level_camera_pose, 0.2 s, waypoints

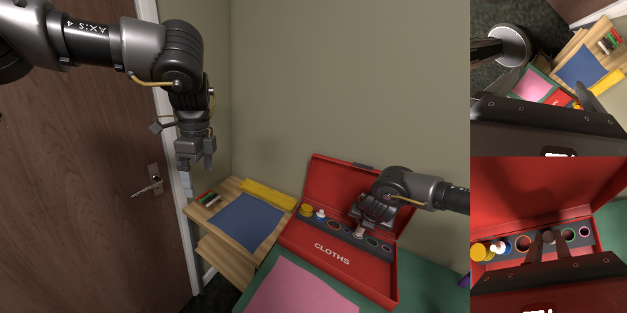R 475 507 466, 36 82 45, 78 0 -62, 24. L -90 249 374, 0 100 0, 22 0 98, 110. Base. Camera 612, 0 45 89, 100 0 0
R619627367536582545578500438024 L477562343500600500522500598110 B500500500

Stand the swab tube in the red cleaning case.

R619628367536582545578500438020 L478562343
